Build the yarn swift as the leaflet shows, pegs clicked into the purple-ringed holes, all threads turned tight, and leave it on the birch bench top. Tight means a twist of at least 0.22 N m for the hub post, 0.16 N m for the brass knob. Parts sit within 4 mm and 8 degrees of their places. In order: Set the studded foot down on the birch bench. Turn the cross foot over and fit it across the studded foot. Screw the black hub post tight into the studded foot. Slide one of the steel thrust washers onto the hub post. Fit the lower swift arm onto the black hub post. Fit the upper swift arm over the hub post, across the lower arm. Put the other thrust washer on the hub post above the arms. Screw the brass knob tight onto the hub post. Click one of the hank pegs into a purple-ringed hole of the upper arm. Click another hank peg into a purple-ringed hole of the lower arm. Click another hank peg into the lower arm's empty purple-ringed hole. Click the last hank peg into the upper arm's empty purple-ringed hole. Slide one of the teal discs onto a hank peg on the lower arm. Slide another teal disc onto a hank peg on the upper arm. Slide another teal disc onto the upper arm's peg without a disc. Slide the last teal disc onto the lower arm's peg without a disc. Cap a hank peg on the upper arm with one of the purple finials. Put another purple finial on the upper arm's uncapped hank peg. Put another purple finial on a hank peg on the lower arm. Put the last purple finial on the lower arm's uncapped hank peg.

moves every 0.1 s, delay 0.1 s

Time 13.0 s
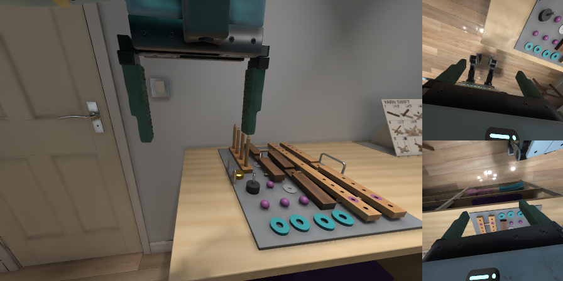C520 R594519271501600500402501480110e623492205 L495513289500600500598500521110e436494256 E487520

hold
R500498500 L500498500
R500494499e506499503 L500493499e501493498
R500488499e509495505 L501488498e501487497
R501483499e509488505 L501482498e501482496
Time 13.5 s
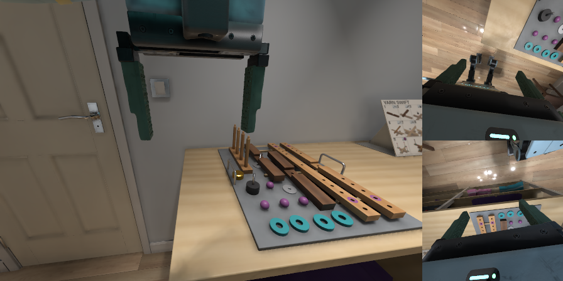C520 R594519272501600501402501480110e624493206 L495512289500600500598500521110e437494256 E487520

R500479499500500500500e507484504 L500479500e503479495
R500474500e505481504 L500474500501500500500e505477494
R500475500e503480504 L500475500e505478495
R500478500e503481502 L500478500e504479495
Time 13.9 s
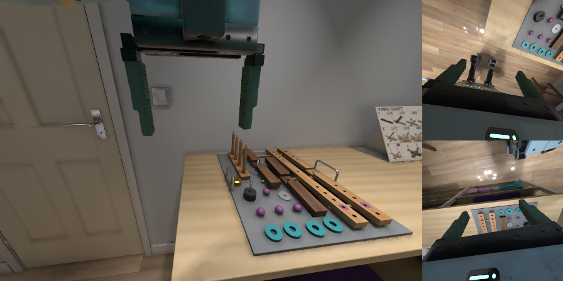C520 R593518274500600501402501480110e625496211 L495512292500600500598500521110e438495256 E487520

R500480500e503482501 L500480501e503480496
R500480500e503481501 L500480500e503480496
R500481500501500500500e503481501 L500481500e502480496
R500480501e502481501 L500480500e502479496
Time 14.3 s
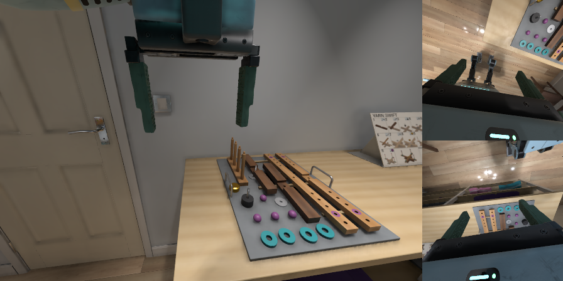C520 R593518277501600501402501480110e626497214 L494512294500600500598500521110e438496257 E487520

R500479500e501480502 L500479500e503479496
R500479500e501480502 L500479500e504479495
R500480500e501481502 L500481500e503480496
R500481500e501481502 L500481500e503481496
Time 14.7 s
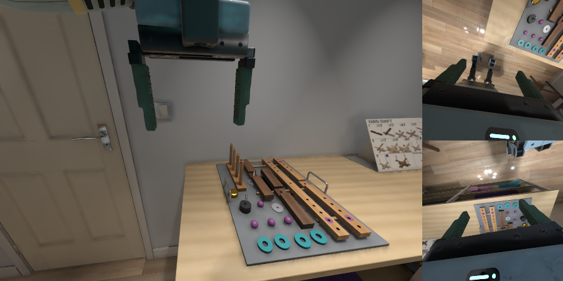C520 R592518280500600501402501480110e626497217 L494512297500600500598500521110e439494257 E487520

R500480500e501481502 L500480500e503480496
R500480500e501481502 L500480500e503480496
R500480500e501481502 L500480501e503480497
R500480501e501480502 L500479501e504480497
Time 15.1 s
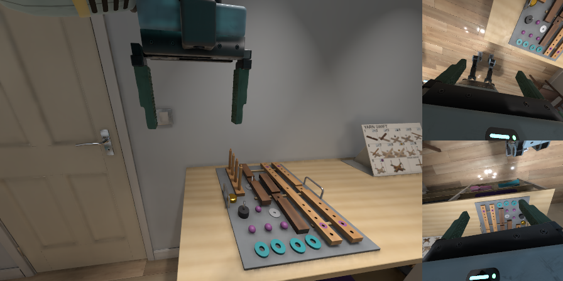C520 R592518282501600501402501480110e626497220 L493512299500600500598500521110e440495258 E487520

R500479501e501480502 L499479500e503479497
R500481500e502481502 L499481500e502480497
R500485500499500500500e503482502 L500485501e500481498
R500490501e504486503 L500491502499500500500e499485500
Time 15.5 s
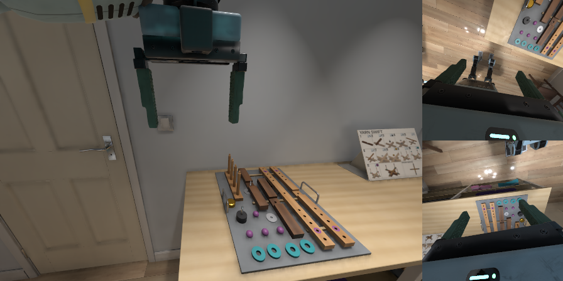C520 R591520285500600501402501480110e626498224 L493513302500600500598500521110e441495260 E487520

Re503493503
hold
R500500500
L500498499
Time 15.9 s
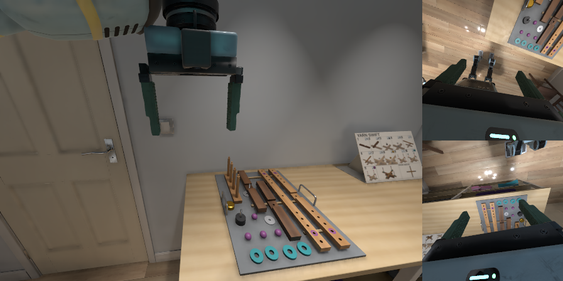C520 R591522286500600500402500480110e627500225 L492516304500600499598500521110e440497261 E487520

hold
hold
hold
B500498500
L500499500 B501495500
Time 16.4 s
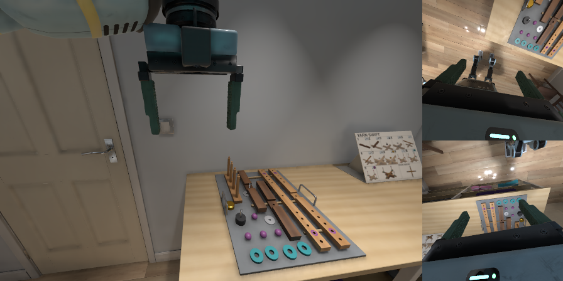C520 R591522286500600500402501480110e627500225 L492515304500600499598500521110e440496261 E487520

B501493499
B501492499
B501490499
B502488499
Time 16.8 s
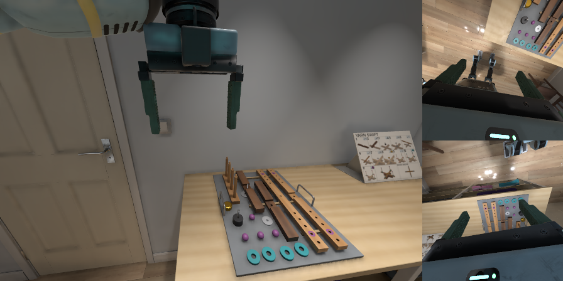C520 R591522286500600500402501480110e626500225 L492515304500600499598500521110e439496260 E487520

B502486499
R501500501 B502484499
B502482499
B503480499
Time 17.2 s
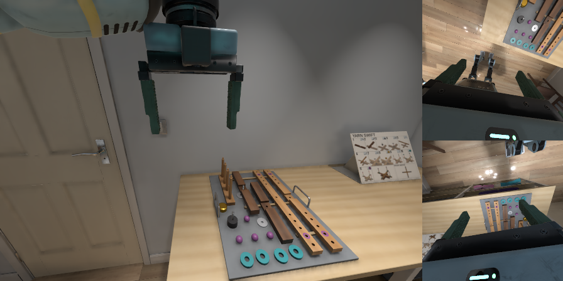C520 R591522286501600500402501480110e626500225 L492515304500600499598500521110e439496260 E487520

B503479499
B503477498
B504475498
B504474498
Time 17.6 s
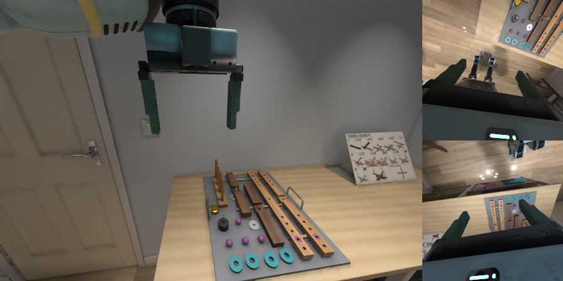C520 R591521286501600500402501480110e627499226 L492515304500600500598500521110e440496261 E487520

B504473498
B504471498
B504469498
B504468498
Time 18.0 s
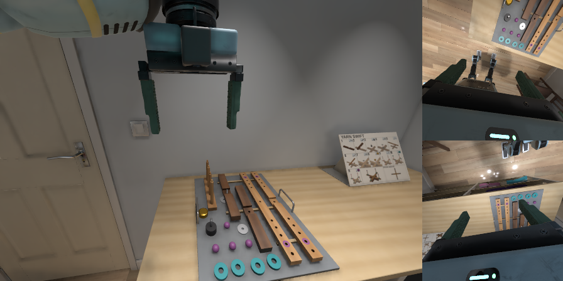C520 R591521286501600500402501480110e626499225 L492515304500600500598500521110e439496260 E487520

B504467497
B505466497
B505465497
B505464498
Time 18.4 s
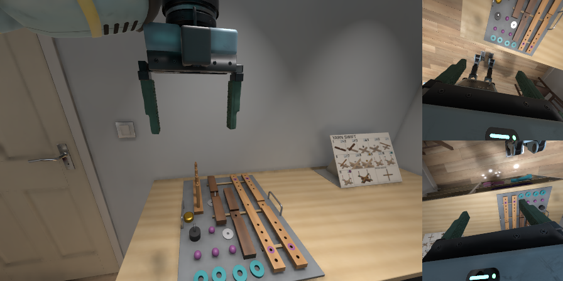C520 R591521286501600500402501480110e627499226 L492515304500600500598500521110e440496261 E487520

B505463498
B505462497
B505461497
B505461497
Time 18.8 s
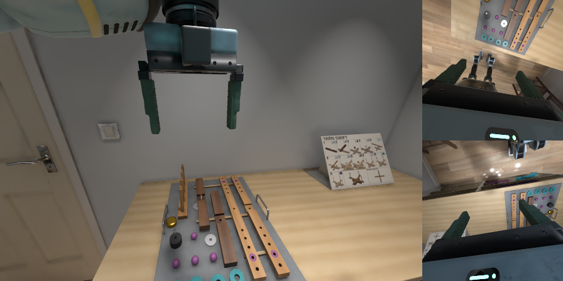C520 R591521286501600500402501480110e627499226 L492515304500600500598500521110e440496261 E487520

B506460497
B506460497
B506459497
B505459497
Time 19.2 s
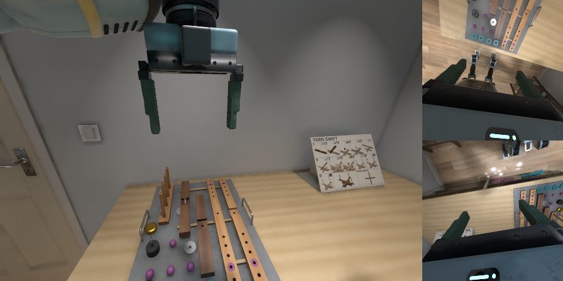C520 R591521286500600500402501480110e627499225 L492515304500600499598500521110e440496261 E487520

B505459497
B505459497
B506459497
B506459497
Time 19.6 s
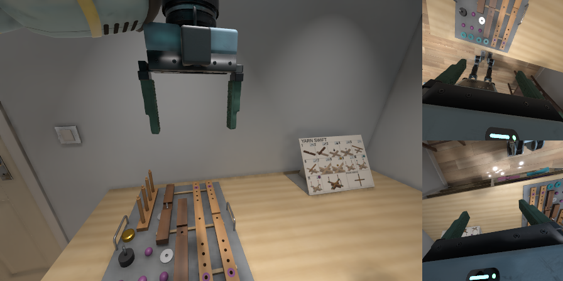C520 R591521286500600500402501480110e625499225 L492515304500600500598500521110e438496260 E487520

B506460497
B505460497
B505460497
B505460497
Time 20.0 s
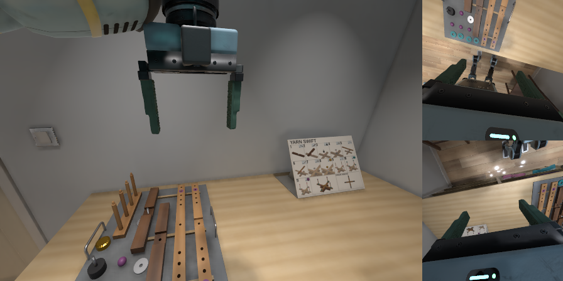C520 R591521286501600500402501480110e627499225 L492515304500600500598500521110e440496261 E487520

B506461497
B506462497
B505463497
B505463498
